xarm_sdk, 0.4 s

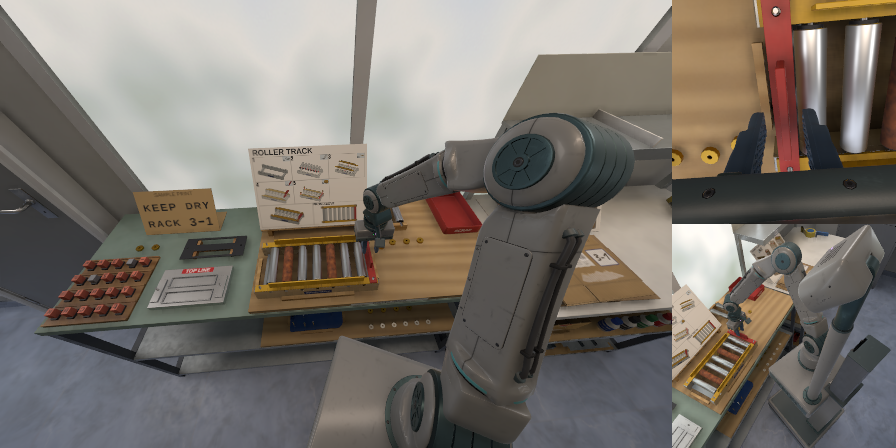R 448 201 127, -1 0 -100, -39 92 0, 30. Base. Head 18 48. Camera -2 174 733, 64 21 -74, 31 -95 0
arm.set_servo_cartesian([447.7, 201.3, 126.5, 180.0, -0.4, -157.1])
arm.set_gripper_position(235)
base.move(0.0, 0.0, 0.0)
head.move(18.0, 48.0)

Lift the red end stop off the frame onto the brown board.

arm.set_servo_cartesian([448.2, 201.8, 97.8, 180.0, -0.3, -157.1])
